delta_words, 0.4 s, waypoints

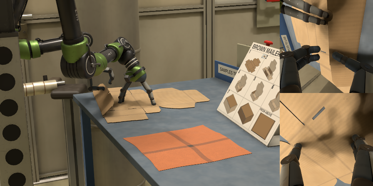R -33 520 1910, 0 100 0, -92 0 40, 126, tips 0 -76 145, 12 74 147, -12 74 147. L -160 479 2018, 67 75 0, -75 67 0, 28, tips 0 22 128, 12 -22 130, -12 -23 131. Base. Camera 536, -1 25 97, 100 4 0

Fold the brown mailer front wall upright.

R left 1 down 9 near 2 tipnear 1 tipright 1 close 9t500503501i500493503m500495502 L right 15 down 17 away 3 tipaway 0 close 1t500499500i500500500m500500500 B500500500
